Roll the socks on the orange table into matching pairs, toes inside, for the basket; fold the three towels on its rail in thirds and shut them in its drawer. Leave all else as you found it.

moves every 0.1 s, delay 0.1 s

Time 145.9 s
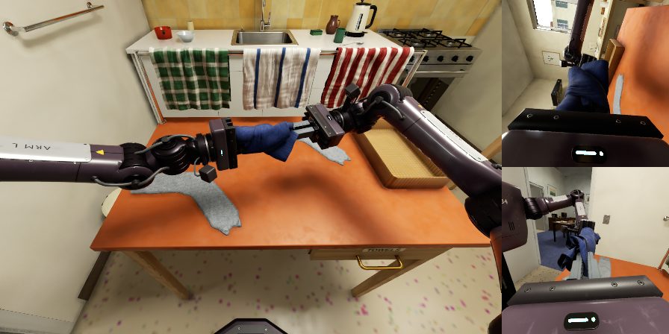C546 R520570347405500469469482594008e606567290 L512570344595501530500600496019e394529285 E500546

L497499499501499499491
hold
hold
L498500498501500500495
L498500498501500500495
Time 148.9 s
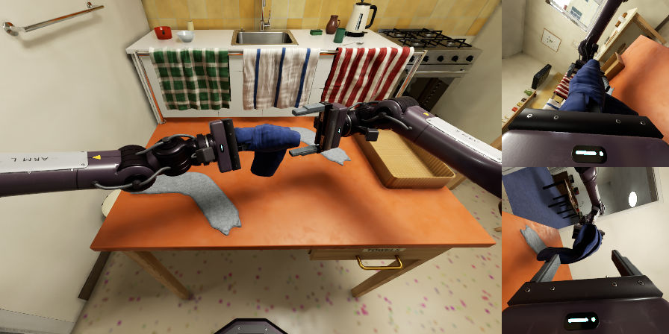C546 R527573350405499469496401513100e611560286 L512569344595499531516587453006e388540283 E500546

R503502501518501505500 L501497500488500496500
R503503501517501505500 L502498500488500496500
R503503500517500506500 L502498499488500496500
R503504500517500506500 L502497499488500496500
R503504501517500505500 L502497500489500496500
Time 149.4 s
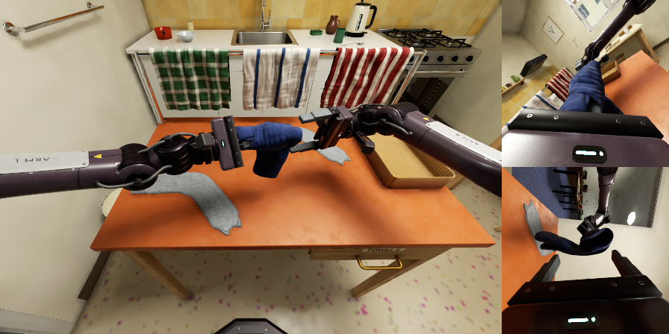C546 R529575351405500469507402479100e612559286 L513569345595500531522572435006e388542283 E500546

R503505501517500505500 L502497500489500496500
R503506501517500506500 L502497500488500496500
R503507500517500506500 L502497499488500496500
R502506500517500505500 L503497499488500496500
R502506500517500505500 L503496500488500496500
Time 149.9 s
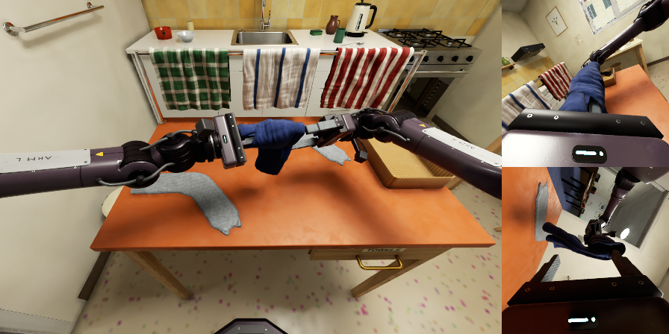C546 R531579352405500469517416449100e612559285 L515567345595500532527554420006e388543284 E500546

R502507500517500506500 L503496500488500495500
R503509501517500506500 L502497500489500496500e504500504
R503509501517500505500 L502497500489500496500
R502508500516500505500 L503496500488500496500
R501508500517500506500 L503496500488500496500
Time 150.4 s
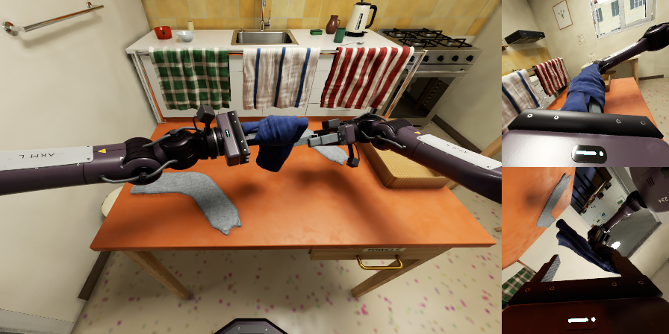C546 R532583353405500469525439424100e612560286 L517565346595499531530533410006e389543285 E500546

R502509500517500506500 L503497500488500496490
R502509500517500505500 L503496500488500496500
R502510500517500505500 L503496500489500496500
R502510500517500505500 L503496500489500496500
R502509500516500505500 L503496500489500496500
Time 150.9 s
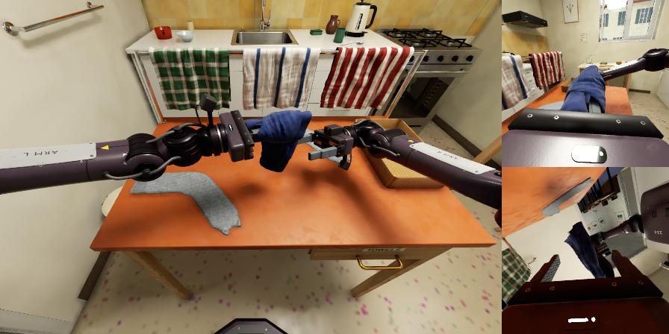C546 R534589354405500469530470409100e611562287 L519564347595499532532510406005e390544286 E500546

R500505500510500504500 L502498499493500497500
hold
hold
L499498499
hold
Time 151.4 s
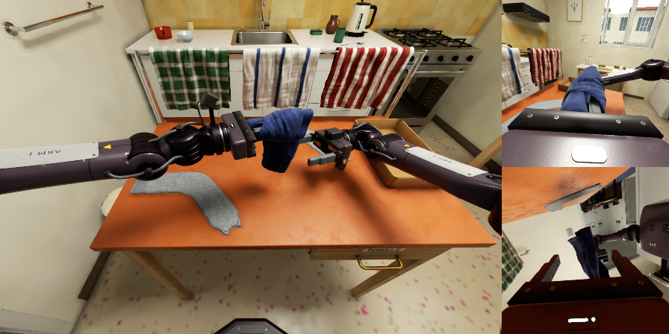C546 R534591354405499469531482406100e610564287 L520563347595499532532501405005e390545287 E500546

R500499499
L500500499499500500500
hold
hold
hold
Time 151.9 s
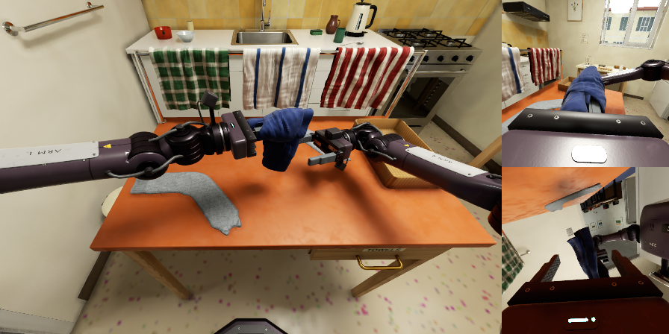C546 R534591354405499469531482406100e610564287 L520563347595499532532500405005e390544287 E500546

hold
hold
hold
R483502494503500500497
R467504489505500501495
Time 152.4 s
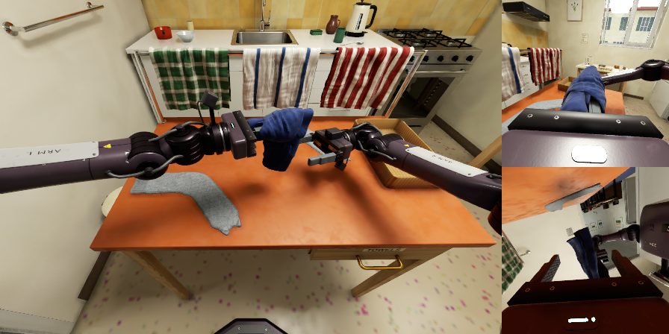C546 R533591354405500469530483406100e610564287 L520563347595499532532500405005e390544287 E500546

R462504488506500501500
R465504489506501501500
R470504490505500502500 L499499499
R475503492505500502495
R482502494505500501500
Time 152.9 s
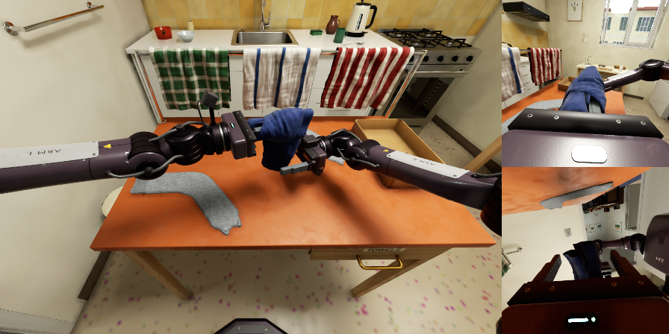C546 R515594349405500469531494405090e608563290 L520563347595499532532500405005e391544287 E500546

R488501495505500501500
R494500497503500501500
hold
hold
R500499499500500500482
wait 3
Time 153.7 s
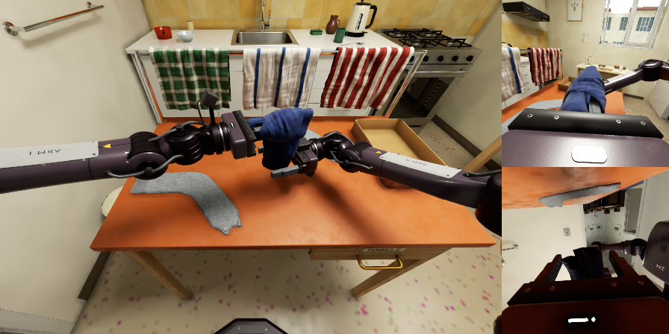C546 R510594347405500469531500405090e606563291 L520563347595499532532500405005e390544287 E500546

hold
hold
R500499499501500500482
hold
hold
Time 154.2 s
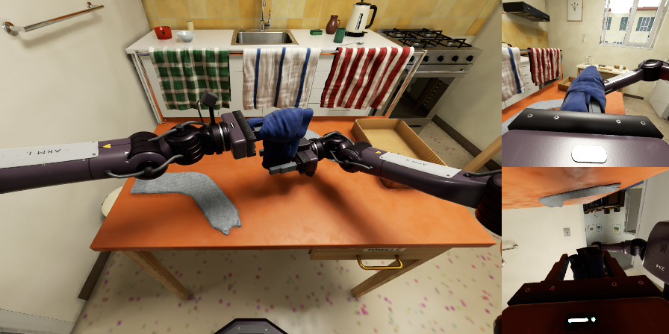C546 R510594348405500469531500405058e606563291 L520563347595499532532500405005e390544287 E500546

hold
R500499498500500500482
hold
hold
hold
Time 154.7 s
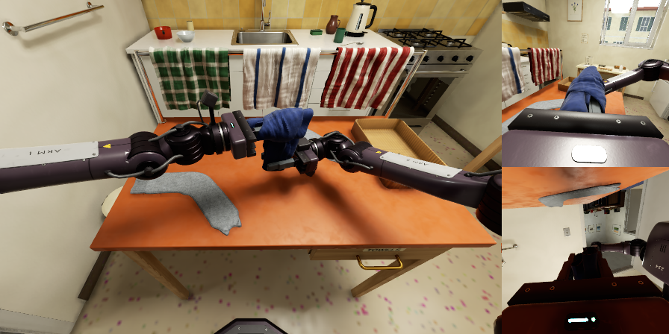C546 R510594347405500469531500405036e606563291 L520563347595499532532500405005e390544287 E500546

R500499499500500500482
hold
R499500499
hold
hold
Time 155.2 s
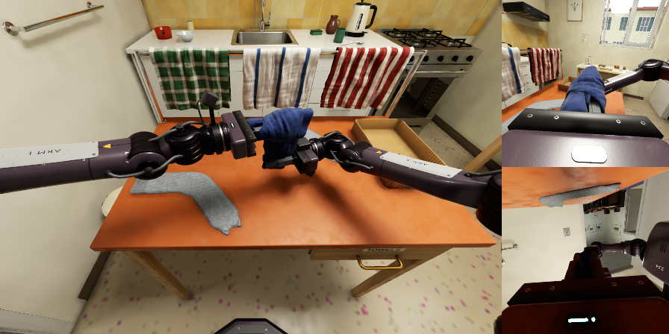C546 R510594347405500469531500405018e606563291 L520563347595499532532500405005e390544287 E500546

R500499499500500500482
hold
hold
hold
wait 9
R498498505505501502500 L501499496493501498500
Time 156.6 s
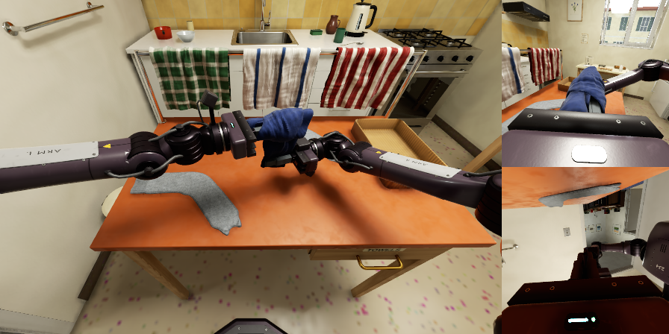C546 R510594348405500469531500405005e606563291 L520563347595499532532500405005e390544287 E500546

R496498512511501504500 L502499493486501496500e501500501
R495497515513500504500 L502500493483501495500e501499501
R495495514513500504500 L502499494483501495500
R496494513513500504500 L502499493484500495500
R496493512513500504500 L502499493484500495500
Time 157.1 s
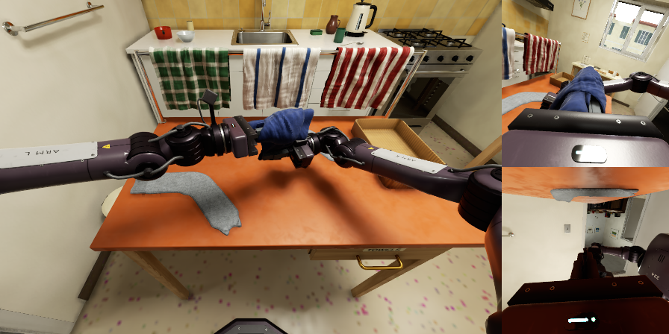C546 R509593354405500470530519406004e601565294 L521563345595500530529476407005e390544286 E500546

R496492511513500504500 L502498493484500495500
R496491511513500504500 L502499493484500495500
R497491510513500504500 L502500494484500495500
R497490509513500504500 L502499494484500494500
R497489508513500504500 L502499493484500494500
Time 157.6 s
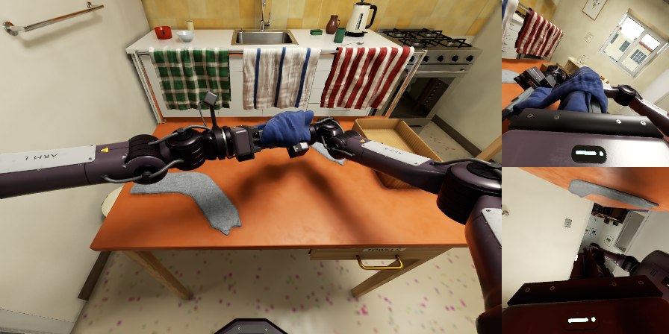C546 R507589361405500469528543414004e595565298 L522563342595500530526447419005e390547286 E500546

R497489507513500504500 L502499493484500495500
R497488506513500504500 L502499493484500495500e501500501
R497487506513500504500 L502500493483500495500
R498484506513500504500 L502499492483500495500
R498482506512500505500 L502499492484500495500
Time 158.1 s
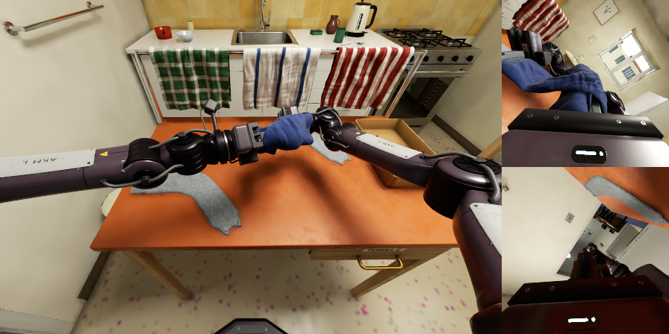C546 R505583366405501469524564427004e590564301 L523563338595500530519422440005e389548286 E500546

R498479505513500505500 L502499492484500495500
R497479505513500504500 L502499492484500495500
R498477505513500504500 L502499492484500495500
R498476504512500504500 L502499493484500494500
R498475502512500504500 L502500493484500494500
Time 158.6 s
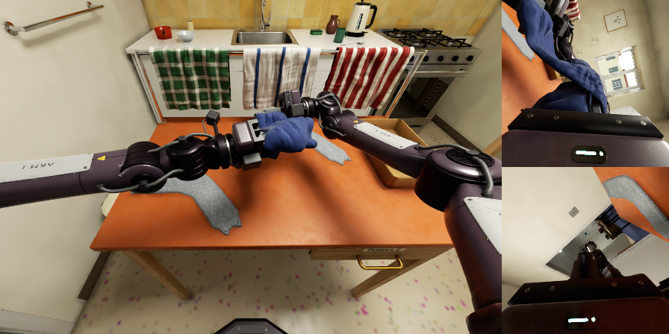C546 R504572370405500469518582445004e587562303 L524563335595500531511406467005e389550285 E500546

R499475501513500504500 L502500494484500495500
R499474501513500504500 L501499495484500495500
R499475500512500504500 L500499497484500495500e501500502
R500475498510500504500 L500500499485500495500
R500474497507500503500 L500499499485500495500
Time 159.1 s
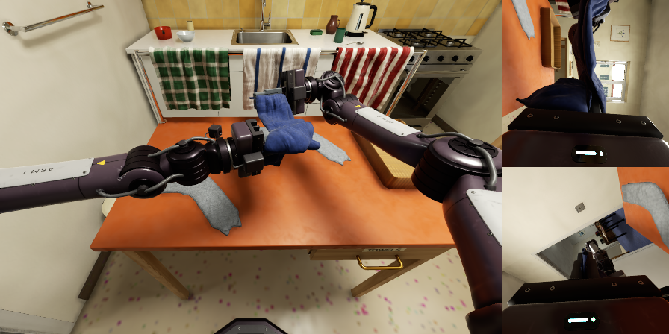C546 R503559372405500469511593465004e584557305 L525563332595500531501400498005e388552285 E500546

R501474496506500502500 L500500500485500495500
R501472495506500501500 L499499501486500496500
R501471494506500501500 L499499502486500496500
R501471494506500502500 L499499503486500495500
R502471493505500502500 L499499503486500495500
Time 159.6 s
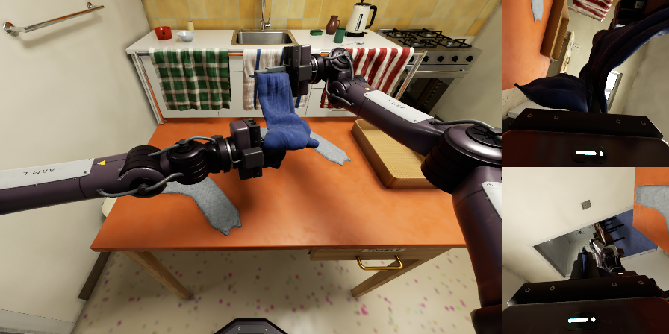C546 R504545370405501469508597477004e586551304 L525564333595500531492404525005e388554284 E500546

R502471493505500502500 L499500503485500495500e502501502
R502472492506500502500 L499500503485500496500
R502473492506500502500 L498499503486500496500
R502474491506500502500 L498499504486500495500
R502476491505500502500 L498499504486500495500
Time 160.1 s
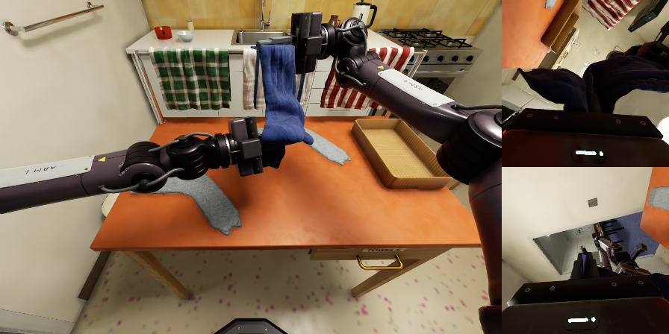C546 R505529367405500470505599487004e587545303 L524563336595500531484415551005e388554285 E500546

R502478491504500502500 L499499503486500495500
R503479490503500501500 L499499504485500495500
R503480489502500501500 L498499504485500495500
R503480488502500501500 L498498505486500496500e502500502
R504481486502500500500 L498498505486500496500e501497502
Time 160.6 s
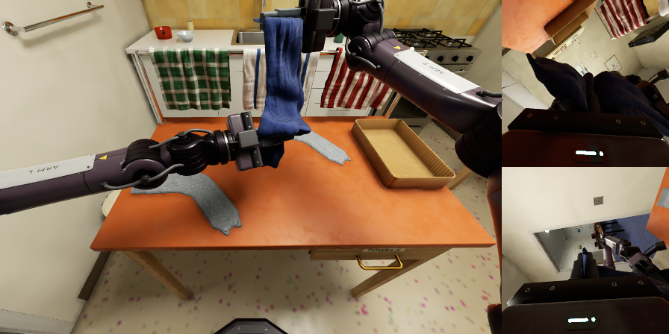C546 R506517363405500470502600493004e590540301 L523563339595500531477434572005e388557284 E500546

R504482485502500500500 L498497505486500495500
R504483484503500501500 L498497506486500495500
R505483483 L497497507485500496500
R505483483502500501500 L497497507485500496500
R505484482502500501500 L497497507486500495500
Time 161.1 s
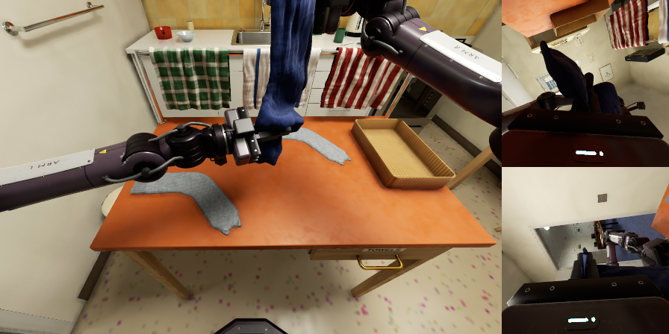C546 R508507356405500470501600497004e596534297 L522562343595500531472459587005e389556285 E500546

R505485481502500501500 L497497507486500495500
R505487482502499500500 L498496506487500495500
R503492489 L499497503492500497500
R501497496501500500500 L499499501
hold
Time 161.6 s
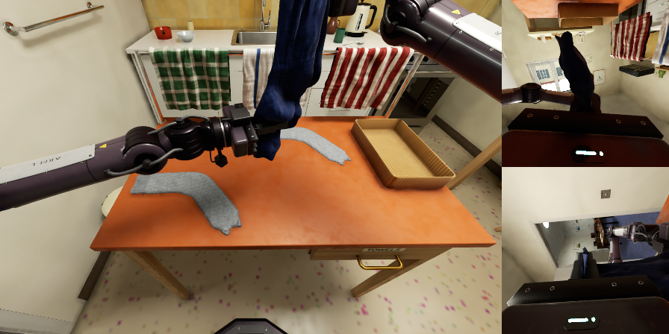C546 R511500348405500469500600500004e600530292 L521560347595500530470482594005e389558286 E500546

hold
hold
hold
hold
hold
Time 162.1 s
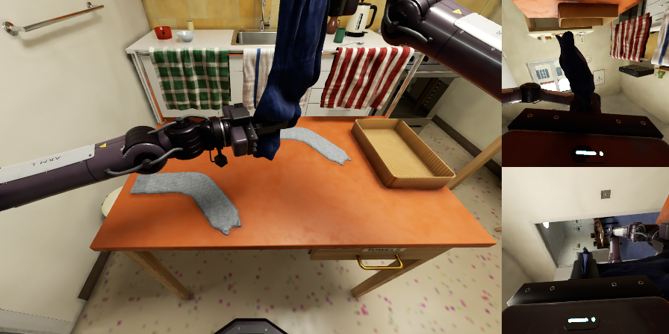C546 R511501348405500469500600500004e601530292 L520561347595500530470482594005e389558285 E500546

hold
hold
hold
L500499499498500500512
L500499499497500500530
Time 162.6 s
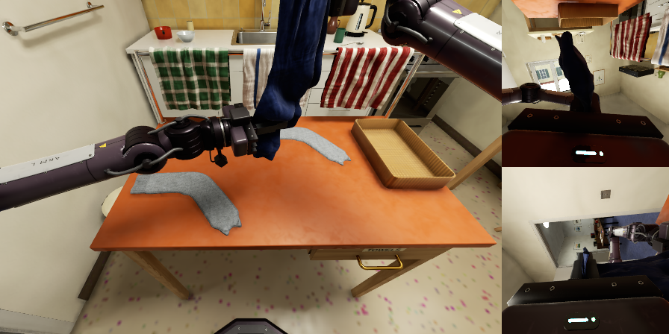C546 R511501348405500469500600500004e601530292 L520561347595500530470482594005e389558285 E500546

L500499499497499499500
L499499499497499499540
L499500498497500499540
L500499498497501499540
L500499499497500499530
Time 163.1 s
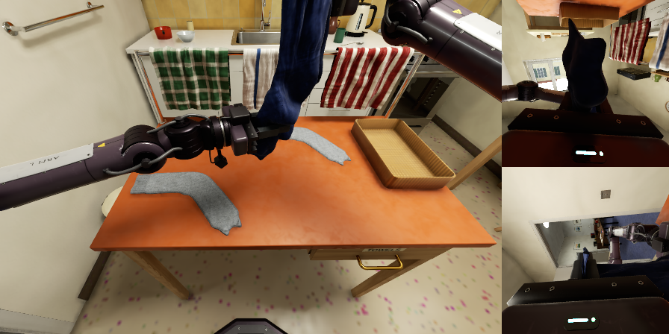C546 R511501348405500469500600500004e601530292 L520561347595501531469488594040e389558285 E500546

R500499498500500501500 L500499499497500499518
R500498498 L497500498494500498500
R501496499 L494501497490500496503
R502494499 L489501495488500496500e494499493
R503492499 L485502494488500496503
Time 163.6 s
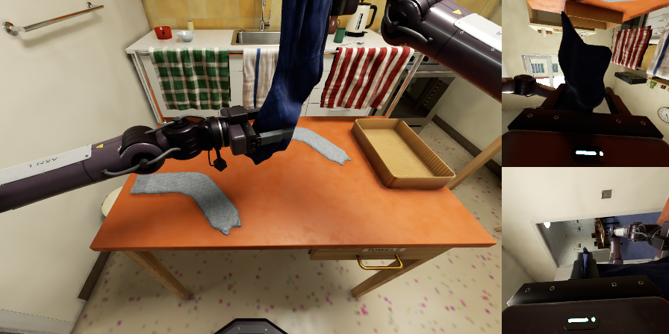C546 R511500348405499469500600500004e600531292 L519561346595500531469499595076e388559284 E500546

R505490499 L481502493488500496500
R506488500 L479504492488500496500
R507487501 L477503492488500496500
R507487500 L477504491488500496505
R507486500 L477505491488500496500
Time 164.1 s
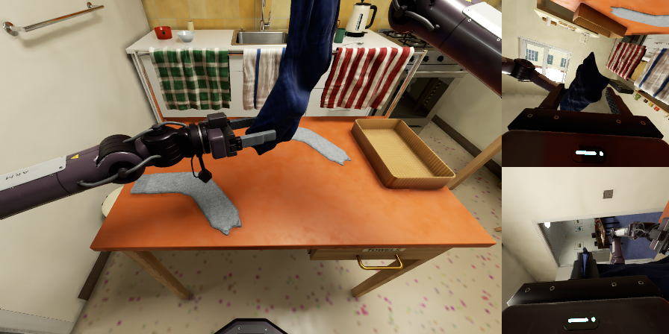C546 R514495349405500469500600500004e599531293 L509563343595500531470524592079e381559275 E500546

R507486500e495500503 L478505491488500496503
R507488501e496501503 L480504492488500496500
R507489501 L482504493488500496503
R506490500 L486505495488500496500
R504491500 L490504496487501496500
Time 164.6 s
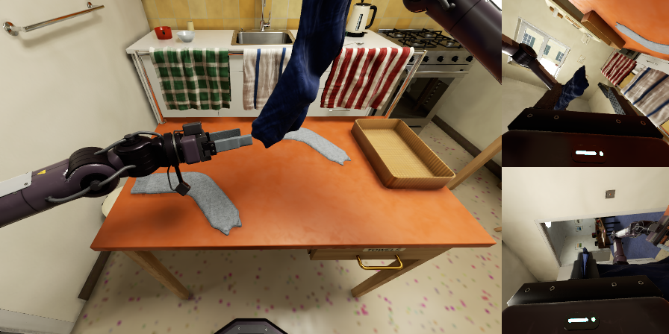C546 R518488350405500469500600500004e598530294 L497566339595500531472547584090e375559264 E500546

R503493499 L494504497486501495500
R503495499 L496504497484500495500
R503495499 L497503498483500495500
R503495499 L498503498483500494503
R503495499 L498504498483500494500
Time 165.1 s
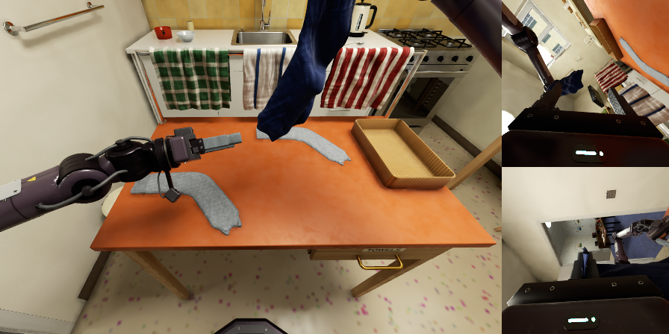C546 R520484351405500469500600500004e596529295 L493568338595501531478572566090e374559260 E500546

R503495499 L498503497483500494500
R503495499 L497503498483500495500
R503496498 L497504498483500495500
R502496498 L498504498483500494500e500499501
R502496499 L498503498483500494500
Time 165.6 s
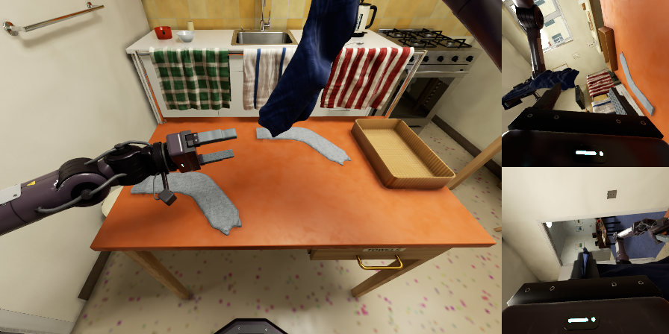C546 R522482351405500469500600500004e595529296 L492570338595500531487591539093e374560259 E500546

R503496499 L498503499484500495500
R503496499 L498504498483500495503
R502496499 L499504498483500495500
R502496498 L499503498484500495504
R502497498 L499502498488500496500
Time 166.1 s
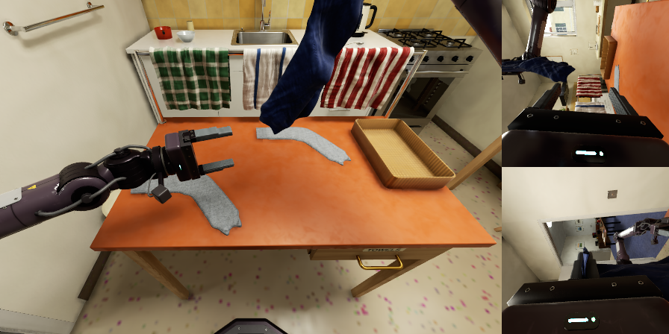C546 R523480352405500469500600500004e594528296 L491573337595501531497600507096e373560258 E500546

L500501499492500497500
R501499498 L501501498494500498500
R501499499 L503501498494500498500e502515500
L501500498494500498500e503525497
R500499498 L500501498494500498500e505530496
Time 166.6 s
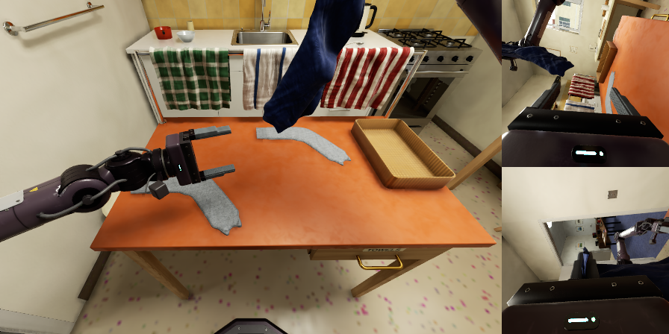C546 R523479352405499469500600500004e594528296 L491574337595500530503599489097e374563257 E500546

R500498498 L500500498493500498500e508537495
R501498498 L499501499492500498500e511541494
R501498498 L498501500492500497500e514540495
L498501500492499497500e518542496
R501499498 L499502500488499496500e530555496
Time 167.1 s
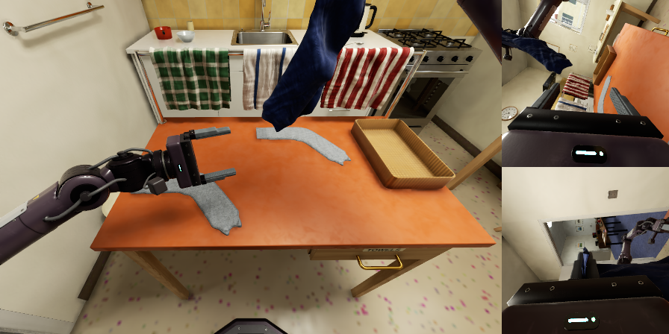C546 R523479352405500469500600500004e593528296 L491575337595500530507597475097e378582254 E500546

R502498499 L499502500485499495503e547566499
R502498499 L498502500484500495500e560565504
L499503499485500495500e572557510
R501499498 L500502499486500496500e582546516
L501502498489501497500e577530518
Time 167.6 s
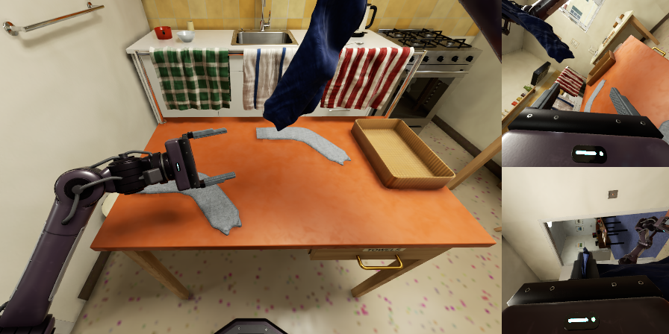C546 R524478352405500469500600500004e593527296 L489577337595500532517585450099e405614253 E500546

L502503498493501498500e556515516
L502502498497501499500
hold
L499498498500500500500
hold
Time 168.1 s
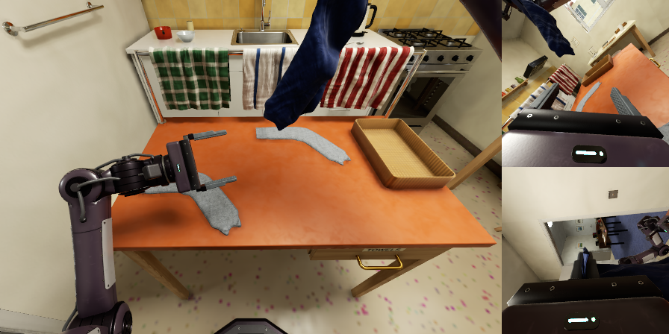C546 R524478352405499469499600500004e592527296 L489578337595500531519578441100e429622258 E500546

L500499499
hold
hold
hold
hold
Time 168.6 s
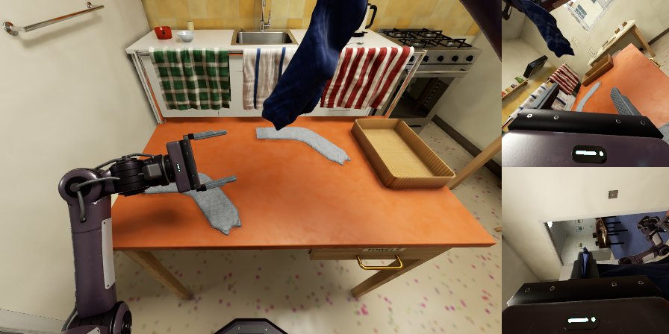C546 R524478352405499469500600500004e592527296 L489578337595500531519578440100e428622258 E500546

hold
hold
hold
hold
hold
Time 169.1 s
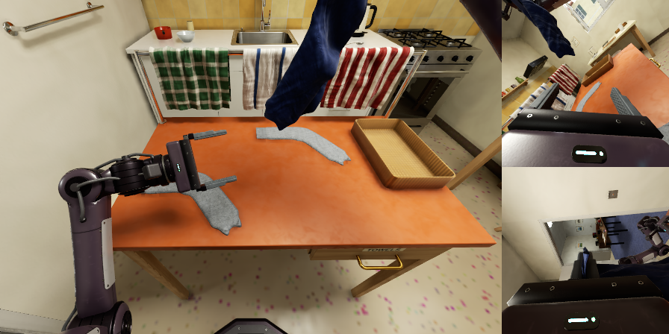C546 R524478352405499469500600500004e592527296 L490578337595500531519578441100e428622258 E500546

hold
hold
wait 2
L500500499e504498501
Le504496500
Re500497501 Le502494498
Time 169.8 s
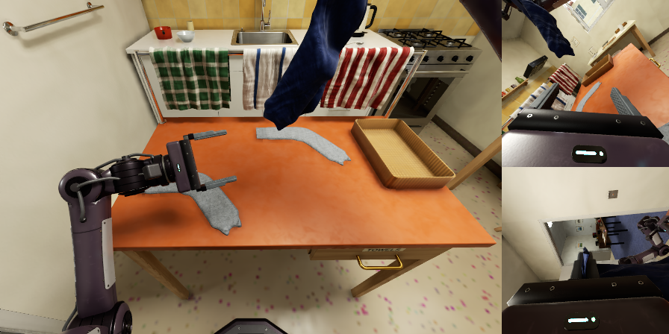C546 R524478352405499469500600500004e593528296 L490578337595500531519578441100e429622258 E500546

Re502496501 Le500492496
R499500498e503494500 Le500490495
Re504493500 Le501488493
Re505492500 Le501486493
R500501498e505491499 Le501484492
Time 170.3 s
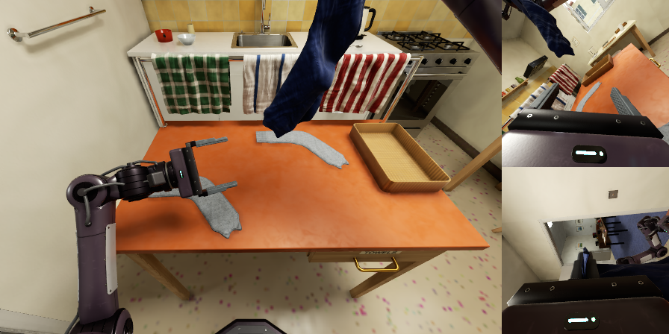C546 R524484352405499469500600500004e596530295 L490584337595500531519578441100e430624255 E500546

Re505490499 L499501499e501483492
Re505488499 Le501482492
Re505488499 Le500481493
Re504487499 Le500481494
Re504487499 Le500481494
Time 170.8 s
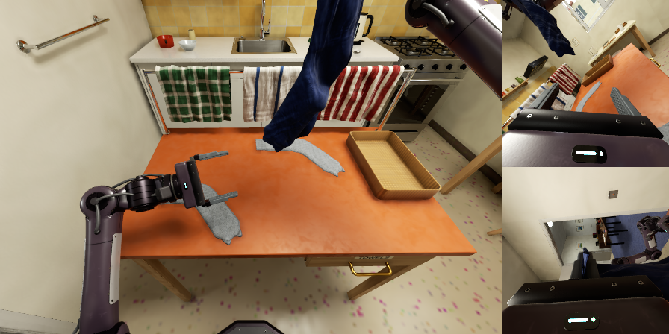C546 R524495352405499469499600500004e600535294 L489595337595500531519578441100e431625249 E500546

Re503487499 Le500480495
Re503486499 Le500480495
Re503486500 L500499498e500480496
R499499498e502487500 Le499481497
Re501489500 Le499483499
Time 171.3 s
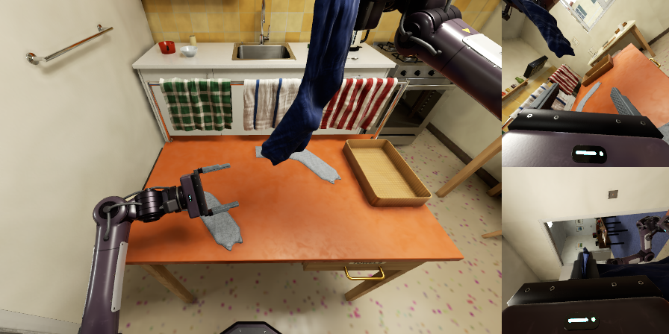C546 R524507352405499469499600500004e604538292 L489607337595500531519578441100e431626245 E500546

Re500491501 Le499486500
R499499499e500492501 Le499488501
Re499494501 Le499490501
L499498499
Re498497502 Le500494502
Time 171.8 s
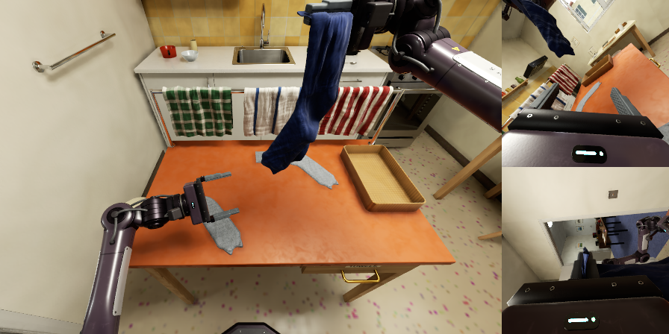C546 R524515352405499469500600500004e606540291 L490615337595500531519578441100e431626243 E500546

R499498498
hold
hold
L500499499
hold
hold
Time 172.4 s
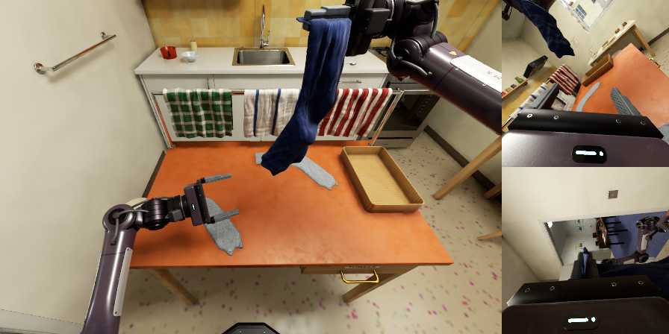C546 R524516352405499469500600500004e606541291 L489616337595500531519578441100e431626243 E500546

R499514498 L501497499497500501503
R499528498501500499500 L503495500495500502500e492498504
R500533498 L505495501496500504500e489497505
R500531498 L506495501498500504505e491497506
R500530498 L506496501499500504500e492498507
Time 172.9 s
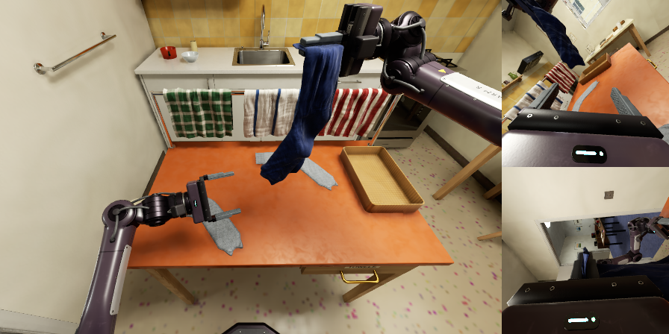C546 R524528352405500470500600500004e607543290 L491614338595506531516575436105e428625244 E500546

R499527498 L508497501499500504500e492498507
R499524498 L508498502498500504500e493497508
R499522498 L509498502498500504504e494496509
R499518499 L510499502499500505500
R499514499 L511499502499500505500
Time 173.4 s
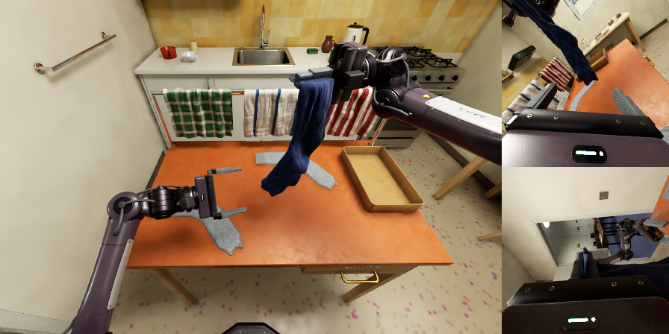C546 R524542352405500469500600500004e609546289 L496613339594514530510574434109e424624247 E500546

R499509498 L511500502499500504500
R499505498 L511500503499500504500
R499502498 L512501503497499503500
L514501503495499502500
L515502504494499502500
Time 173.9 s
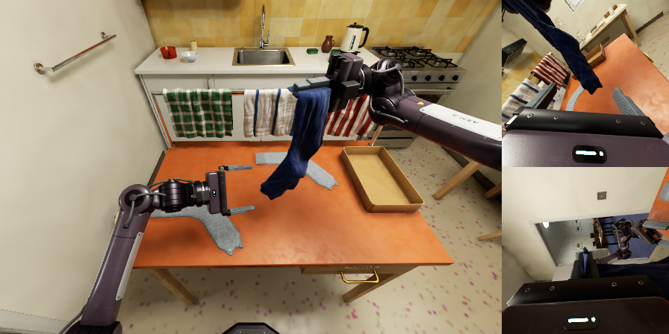C546 R524546352405500469500600500004e608547289 L503614341593522530505572431109e426623251 E500546

L517503504494499502500
L518503505495498502500
L519504505495498502500
L521505505494499502500
L522506506494499502500
